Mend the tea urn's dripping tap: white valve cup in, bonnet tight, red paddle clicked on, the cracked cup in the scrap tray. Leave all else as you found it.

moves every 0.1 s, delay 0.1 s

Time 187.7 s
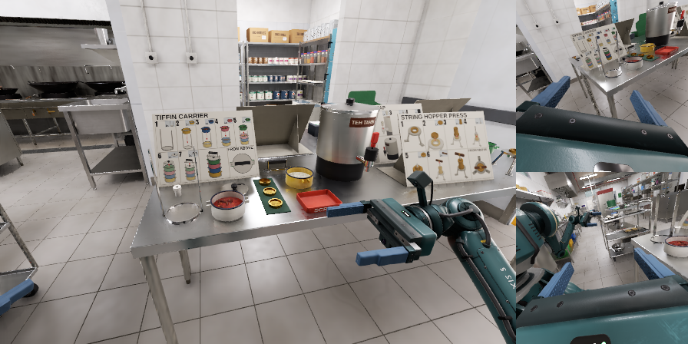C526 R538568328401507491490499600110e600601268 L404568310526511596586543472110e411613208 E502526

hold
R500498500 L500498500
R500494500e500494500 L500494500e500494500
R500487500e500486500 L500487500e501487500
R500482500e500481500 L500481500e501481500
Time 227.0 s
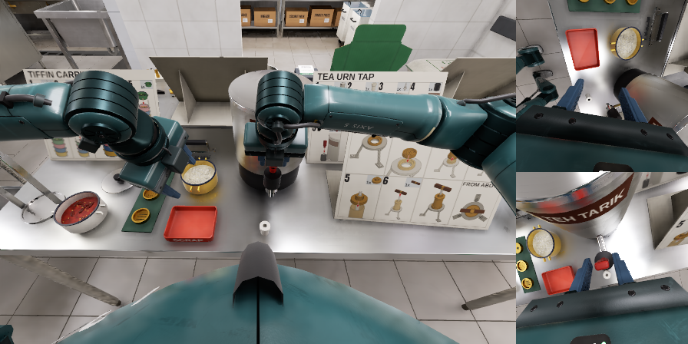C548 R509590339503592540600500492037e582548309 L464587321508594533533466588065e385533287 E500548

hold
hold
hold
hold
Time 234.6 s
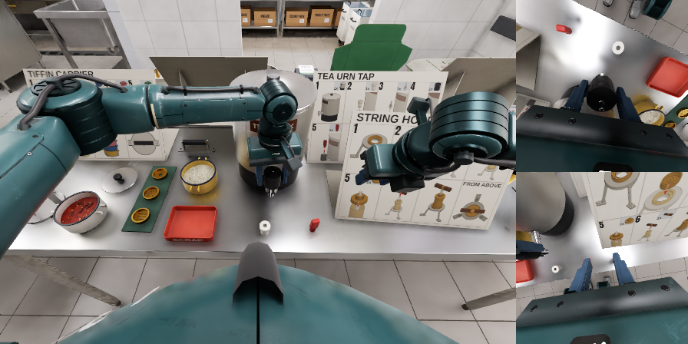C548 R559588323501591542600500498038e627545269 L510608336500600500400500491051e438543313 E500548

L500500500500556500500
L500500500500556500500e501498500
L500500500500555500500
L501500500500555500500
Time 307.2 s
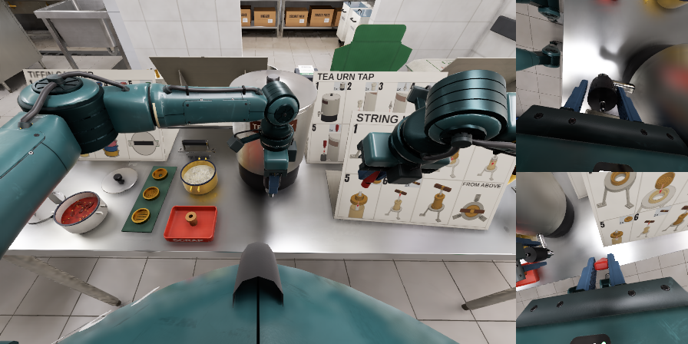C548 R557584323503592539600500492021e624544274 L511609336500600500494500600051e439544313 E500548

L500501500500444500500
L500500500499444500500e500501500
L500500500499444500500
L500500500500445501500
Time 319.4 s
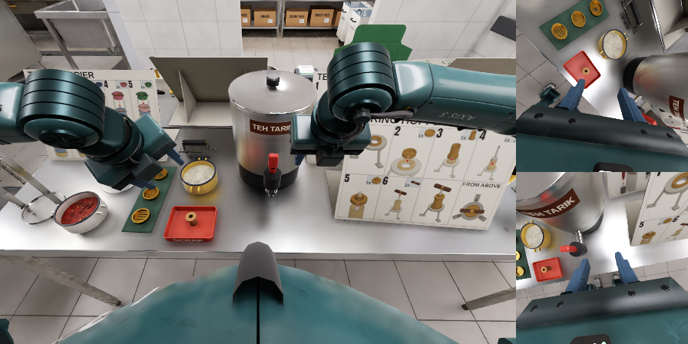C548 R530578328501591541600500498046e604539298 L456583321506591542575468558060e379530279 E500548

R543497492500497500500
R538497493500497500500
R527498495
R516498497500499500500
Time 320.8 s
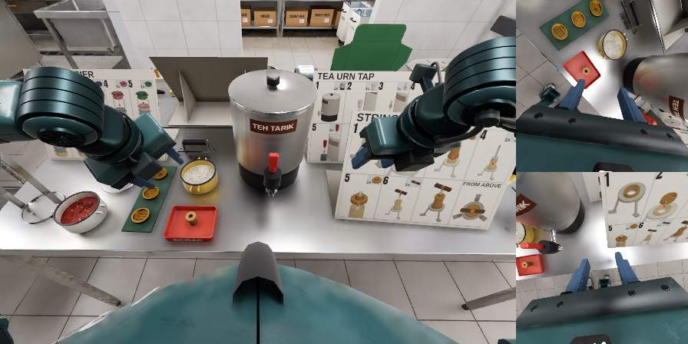C548 R554575323498591542600500504046e624539275 L456582321506591542575468558060e379530279 E500548

done
